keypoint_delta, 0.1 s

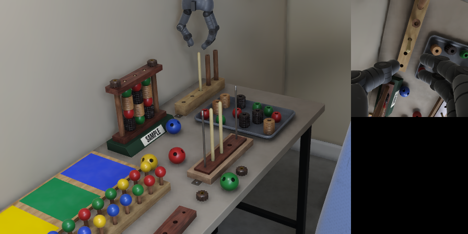R 39 603 1725, -3 100 0, 93 3 -36, 32, tips 0 -28 176, 15 26 178, -15 27 178. Base. Camera 840, -3 46 89, 100 7 0

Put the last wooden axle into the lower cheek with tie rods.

R499508510503499500495499504t500501500i500500500m500500500 B500500500
